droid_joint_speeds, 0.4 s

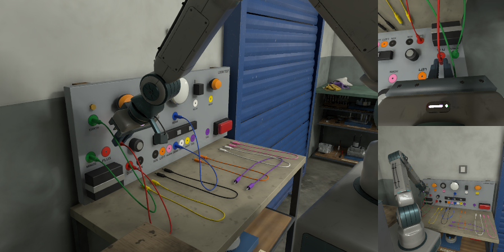R joints -54 39 -30 108 14 -5 15, 637 272 207, 70 10 -71, -14 99 0, 11. Torso joints 565. Base. Camera 8 620 453, 69 -67 -29, -69 -72 0

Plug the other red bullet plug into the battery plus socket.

[0.10, 0.13, 0.10, -0.07, 0.00, -0.08, 0.02, 1.00, 0.000, 0.000, 0.000, 0.000]
